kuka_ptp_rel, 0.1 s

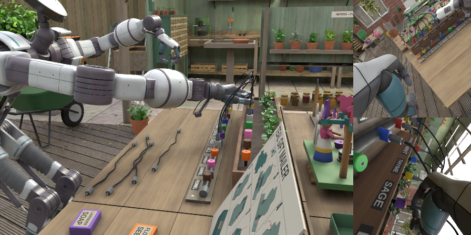R joints 122 22 -99 83 -5 -34 23, 1025 85 154, 96 -16 -25, 20 97 12, 1, tips 16 43 131, 27 73 136, 9 56 78. L joints 148 101 -93 117 91 -73 7, 565 556 236, -1 0 -100, -98 18 1, 10, tips 24 -37 133, 26 -80 135, 8 -54 93. Torso joints 287. Base. Camera 1031 -1325 499, -22 93 -28, 98 22 -1

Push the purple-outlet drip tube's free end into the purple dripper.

R: PTP_REL {A1 1.45, A2 -0.17, A3 -1.37, A4 -0.02, A5 1.77, A6 0.09, A7 -1.93}
R: GRIP(8.0)
R: SET_thumb({thumb_x 3.2, thumb_y -2.6, thumb_z 0.5})
R: SET_index({index_x 0.0, index_y 2.1, index_z -0.2})
R: SET_middle({middle_x 0.0, middle_y -1.0, middle_z 4.0})
L: PTP_REL {A1 -0.03, A2 -0.11, A3 -0.03, A4 0.00, A5 -0.06, A6 0.00, A7 0.10}
L: GRIP(9.4)
